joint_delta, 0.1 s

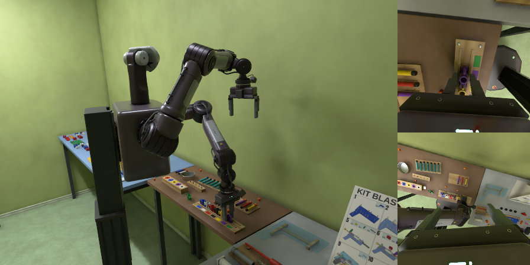R joints 148 -6 -131 70 -72 69 120, 504 -1 487, 0 0 -100, 57 -82 0, 110. L joints 92 -6 -126 88 -54 2 -69, 389 -56 35, 1 0 -100, -96 -29 -1, 30. Torso joints 730. Base. Camera -94 -1100 741, 32 91 -26, 94 -34 -5

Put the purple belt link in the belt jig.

L501500500500499500501505
